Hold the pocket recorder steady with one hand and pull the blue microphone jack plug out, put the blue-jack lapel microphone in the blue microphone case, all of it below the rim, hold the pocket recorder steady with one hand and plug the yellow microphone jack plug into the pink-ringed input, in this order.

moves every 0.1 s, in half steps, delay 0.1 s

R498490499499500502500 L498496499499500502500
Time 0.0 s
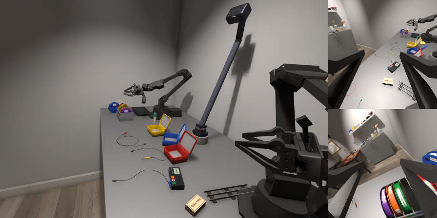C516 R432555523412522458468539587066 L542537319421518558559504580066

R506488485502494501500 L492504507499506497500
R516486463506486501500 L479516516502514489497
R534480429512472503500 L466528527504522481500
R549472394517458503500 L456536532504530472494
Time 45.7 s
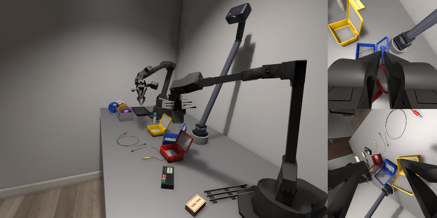C516 R473558467516571431485571569066 L526559428522573564597481488005

hold
hold
L489476498503500506500
L478480499502500508500
L461486503500500507500
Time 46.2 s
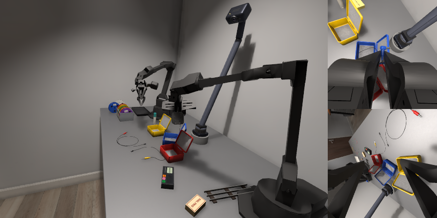C516 R473558467516571431485571569066 L525559428521574564598482488005

L451498509498500508500
L449514517494500506500
L456524525492500507500
L466532536489500507500
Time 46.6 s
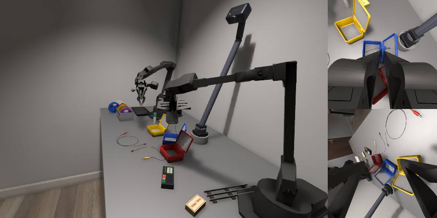C516 R473558467516571431485571569066 L518563429519576562598484489005

L475538548486502508500
L481538561486502508500
L483540569486502508500
L484540572488502509500
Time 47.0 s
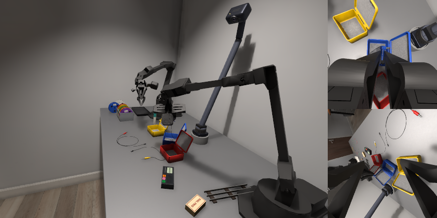C516 R473558467516571431485571569066 L515571437518582554598485490005

L484540572488502509500
L484540564488502509500
L483538555488502509500
L483536538488502509500
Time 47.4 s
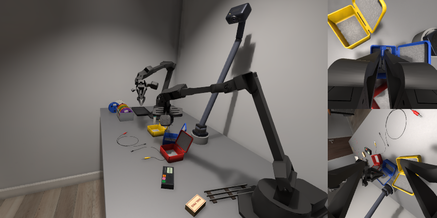C516 R473558467516571431485571569066 L514580446516587546599487490005

L484534523488502509500
L488528509489500507500
L494524499492500507500
L501522491492500507500
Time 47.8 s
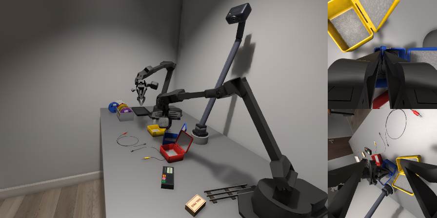C516 R473558467516571431485571569066 L512587448514591539599489491005

L506524485492500507500
L513532482490500506500
L515532486492500507500
L514526492
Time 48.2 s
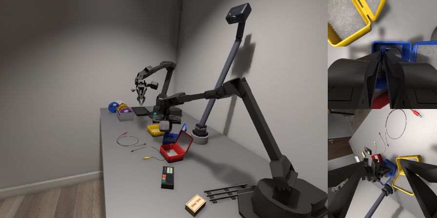C516 R473558467516571431485571569066 L514594445512594533599491491005

L511518497
L505504499501500503500
hold
hold
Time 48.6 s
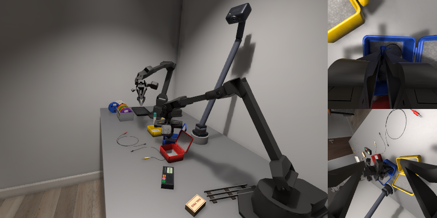C516 R473558467516571431485571569066 L515598444511594532599491491005

hold
hold
L498486503503500502510
L498486503503500502508
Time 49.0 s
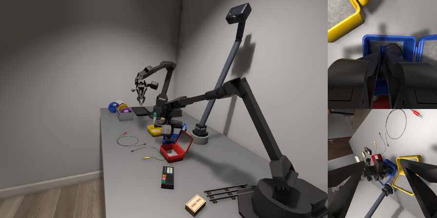C516 R473558467516571431485571569066 L515598444511594532599491491009

hold
hold
L498482503
L495462501
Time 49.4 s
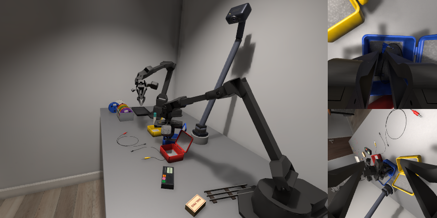C516 R473558467516571431485571569066 L515598444511594532599491491013

L492434498502502504500
L491396492503516511500
L487360490506536522500
L484346488508564535500
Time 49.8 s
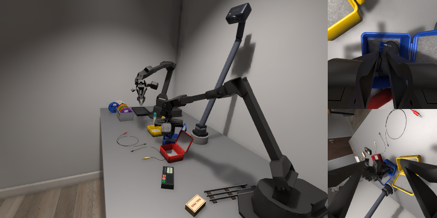C516 R473558467516571431485571569066 L516592442512595528598492484013

L481356485506586542503
L477378475504602546500
L475394467501608547504
L473408459499610546500
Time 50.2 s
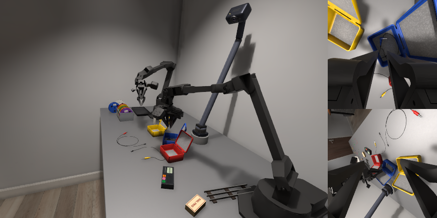C516 R473558467516571431485571569066 L513578438507597523575510434017

L468420452497610545500
L465434448494610543500
L465446448491610539503
L469458445488608537500
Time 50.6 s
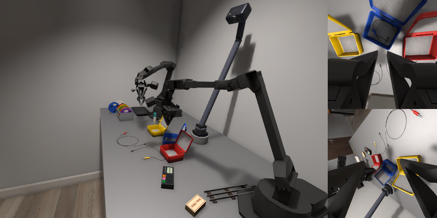C516 R473558467516570431485571569066 L509572430499599517516516403020

L472466445486610533500
L473468443484610532500
L472468445483610529503
L472466445481610528500
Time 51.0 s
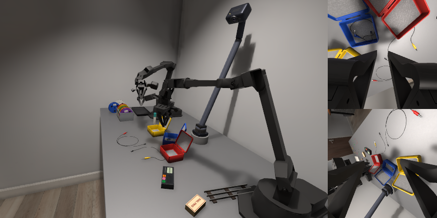C516 R473558467516570431485571569066 L505572422493599508451504413023

L469466445480610527500
L469468445476610525500
L469468445475610523503
L467470444472608521500
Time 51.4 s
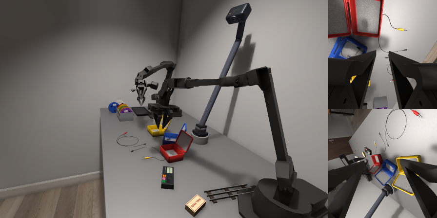C516 R473558467516570431485571569066 L500572413485599501409487462026

L467472444470608520500
L467478444468608516500
L469486445466608515500
L471500451463608513500
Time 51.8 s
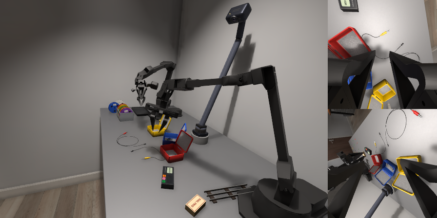C516 R473558467516570431485571569066 L496573406479598494404480519026

L474514457463608513500
L477532468460606509500
L481546477461602508500
L482552487471574506500
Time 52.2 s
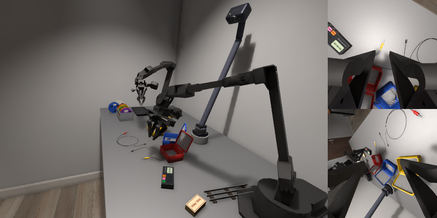C516 R473558467516570431485571569066 L492580399469594487441492580026

L485558494
L491554499494516503500
L493540500
L496526500
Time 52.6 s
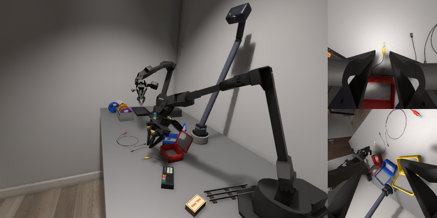C516 R473558467516570431485571569066 L491590398465593486456497590026

L496516500
hold
hold
hold
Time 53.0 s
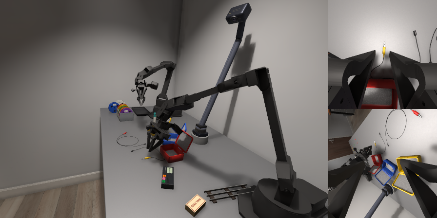C516 R473558467516570431485571569066 L491592398465593486457498590026

hold
L496506500502500504496
L495518501504500505492
L495528501505500503500
L495532501505500503500
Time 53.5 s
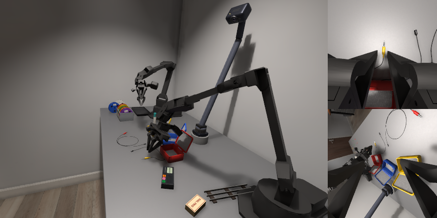C516 R473558467516570431485571569066 L491595398464593487457496590018

L495532501
L493528500505500503500
L493524500
L493518500
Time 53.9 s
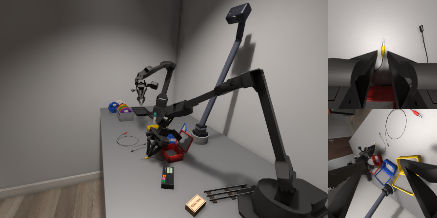C516 R473558467516570431485571569066 L491601398464593489457494590018

L491514499
L493510500
hold
L494502499
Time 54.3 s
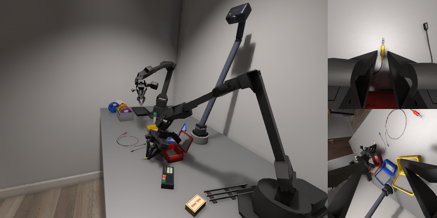C516 R473558467516570431485571569066 L490603398464593489457494590018

hold
hold
L494502499501498503482
hold
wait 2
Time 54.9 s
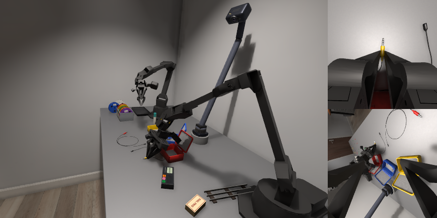C516 R473558467516570431485571569066 L490603398463592489457494590007

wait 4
L497476498503492499500
L497450498505480499500
L496424495512450495500
L490402494518422497500
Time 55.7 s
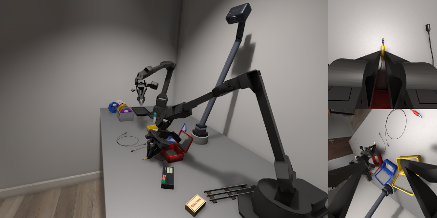C516 R473558467516570431485571569066 L491601397468594486448495586007

L486398485523402497500
R501490491496500502500 L481408473522394499500
R514490467500492507500 L477426459520392498500
R532494436503484515500 L475444451518392497500
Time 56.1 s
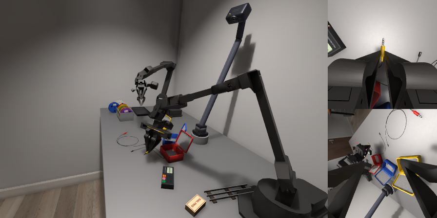C516 R473558466516571431484571569066 L490590393481596480410491543007

R556498394506470526500 L475462447515392495500
R574502363508458539500 L477478448511392493500
R586502346508448551500 L478484446509392492500
R592498340507442557500 L478486446508392491500
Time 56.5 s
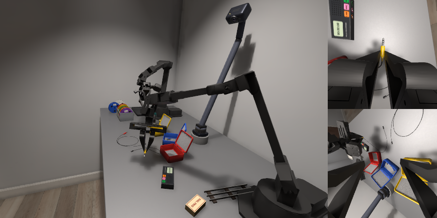C516 R484560448516578439459561568066 L487587384498598479402494482007

R591498338504440562500 L479486444506392490500
R587500336500438564500 L480486442504392489500
R588506338496438567500 L480488442503392488500
R584512341492438567500 L481490441501394487500
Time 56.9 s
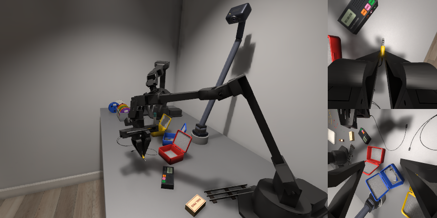C516 R498563423508584446422539549066 L485587375516598485431501428007

R577524341487442566500 L488496436497394485500
R567536343485446563500 L498504432496398484500
R551552343482452556500 L512520442496414484500
R538564349479458548500 L526532459497436489500
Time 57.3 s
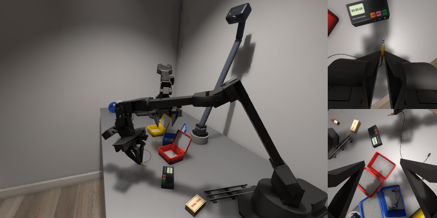C516 R510571398496582443402509519066 L484589364531595496483502401007

R520570364482468536500 L537538480498462492500
R511570384486480524500 L535532495
R504554408488488514500 L525512501
R504536429 L516498500
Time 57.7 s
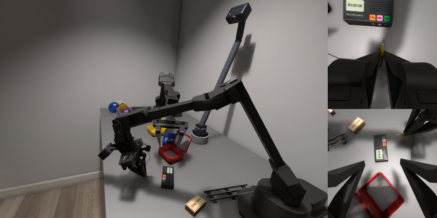C516 R512586380492578438400493504066 L490599361538593500499500400007

R505516447 L508486502
R504502461 L502482504
R503494471 L500478504
R501488478496500500500
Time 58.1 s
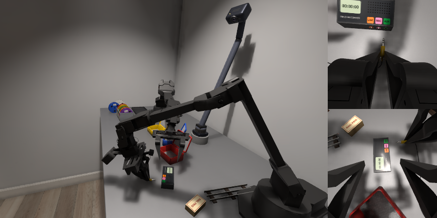C516 R512591374492577437400492503066 L492600361538593500500500400007

hold
hold
hold
hold
